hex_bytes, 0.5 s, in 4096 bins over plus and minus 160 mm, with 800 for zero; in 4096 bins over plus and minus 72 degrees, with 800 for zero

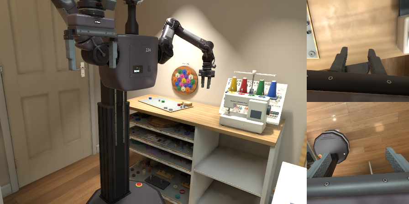R -158 50 570, 0 100 0, -69 0 -73, 110. L 387 267 1509, 0 100 0, 60 0 -80, 41. Base. Camera 1251, 1 25 97, 100 -3 0

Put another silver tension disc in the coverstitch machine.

800800800800800800000632335AB27FE7FB7FFA16800800800
